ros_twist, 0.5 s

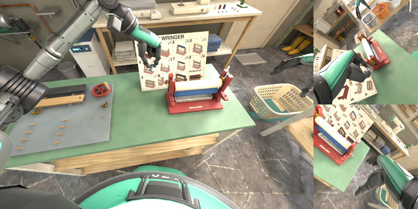R 465 -437 252, 0 1 -100, 93 36 0, 96, tips 15 -12 123, 21 106 124, 4 106 125, -13 107 122, -28 104 102. L 494 72 274, -1 0 -100, -25 97 0, 3, tips 16 -34 124, 16 -58 126, 6 -45 63, -10 -43 55, -22 -42 51. Base. Head 6 50. Camera 113 8 546, 57 7 -82, 11 -99 -1

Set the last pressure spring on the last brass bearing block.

right_twist: {linear: {x: 0.000, y: 0.000, z: 0.000}, angular: {x: 0.00, y: 0.00, z: 0.00}}
right_gripper: {position: 0.096}
right_thumb: {thumb_x: 0.000, thumb_y: 0.000, thumb_z: 0.000}
right_index: {index_x: 0.000, index_y: 0.000, index_z: 0.000}
right_middle: {middle_x: 0.000, middle_y: 0.000, middle_z: 0.000}
right_ring: {ring_x: 0.000, ring_y: 0.000, ring_z: 0.000}
right_little: {little_x: 0.000, little_y: 0.000, little_z: 0.000}
left_twist: {linear: {x: 0.061, y: -0.155, z: -0.054}, angular: {x: 0.01, y: 0.00, z: -0.06}}
left_gripper: {position: 0.000}
left_thumb: {thumb_x: 0.000, thumb_y: 0.000, thumb_z: 0.000}
left_index: {index_x: 0.000, index_y: 0.000, index_z: 0.000}
left_middle: {middle_x: 0.000, middle_y: 0.000, middle_z: 0.000}
left_ring: {ring_x: 0.000, ring_y: 0.000, ring_z: 0.000}
left_little: {little_x: 0.000, little_y: 0.000, little_z: 0.000}
cmd_vel: {linear: {x: 0.000, y: 0.000}, angular: {z: 0.000}}
head: {pan: 0.00, tilt: 0.00}
